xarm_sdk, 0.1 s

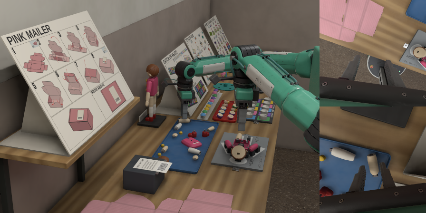R 646 -297 45, 0 0 -100, 25 -97 0, 31. L 436 294 256, -1 0 -100, 1 -100 0, 54. Base. Camera 538 1589 773, 11 -93 -34, -99 -12 1
right.set_servo_cartesian([646.2, -297.4, 45.4, 180.0, 0.0, 14.7])
right.set_gripper_position(239)
left.set_servo_cartesian([435.8, 294.3, 256.3, 179.9, 0.3, 0.6])
left.set_gripper_position(414)
base.move(0.0, 0.0, 0.0)

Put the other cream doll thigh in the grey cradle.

right.set_servo_cartesian([645.8, -297.7, 27.4, 180.0, 0.0, 14.7])
left.set_servo_cartesian([436.0, 294.1, 256.2, 179.9, 0.3, 0.6])
